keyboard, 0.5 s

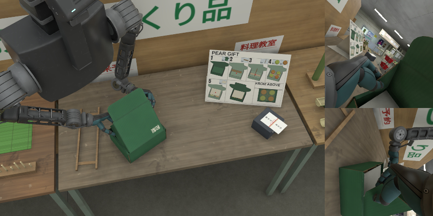R -282 1409 862, 68 61 -40, 47 6 88, 21, tips 15 26 124, 21 62 125, 4 61 125, -12 62 121. L -119 1404 989, 31 28 -91, -95 15 -28, 0, tips 15 -38 125, 24 -54 127, 5 -52 124, -10 -43 56. Base. Camera 2349, -3 82 57, 100 4 0

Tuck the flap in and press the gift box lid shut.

R> a35 r43 w21 k2 q5 z53 thumb 0 -22 0 index 0 27 0 middle 0 26 -1 ring 0 26 0 L> thumb -1 1 1 middle 0 4 -2
